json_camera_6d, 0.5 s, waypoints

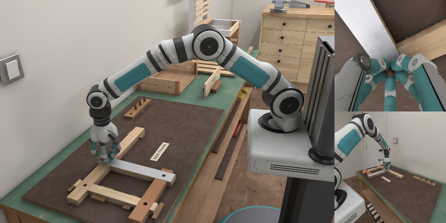R -228 171 1142, 4 88 47, -96 -10 25, 13, tips 0 -15 146, 14 -4 145, 8 12 146, -8 12 145, -13 -4 146. Base. Camera 743, -3 -88 -47
{"arm": {"position": [-0.228, 0.171, 1.142], "rotation": [-0.270, 0.463, -0.844, -0.962, -0.098, 0.254], "gripper": 0.013, "thumb": [0.000, -0.015, 0.146], "index": [0.014, -0.004, 0.145], "middle": [0.008, 0.012, 0.146], "ring": [-0.008, 0.012, 0.145], "little": [-0.013, -0.004, 0.146]}, "base": [0.000, 0.000, 0.000]}

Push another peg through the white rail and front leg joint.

{"arm": {"position": [-0.225, 0.099, 1.144], "rotation": [-0.319, 0.411, -0.854, -0.939, -0.257, 0.227], "gripper": 0.036, "thumb": [0.000, -0.025, 0.147], "index": [0.024, -0.008, 0.146], "middle": [0.015, 0.021, 0.147], "ring": [-0.015, 0.021, 0.146], "little": [-0.025, -0.008, 0.147]}, "base": [0.000, 0.000, 0.000]}
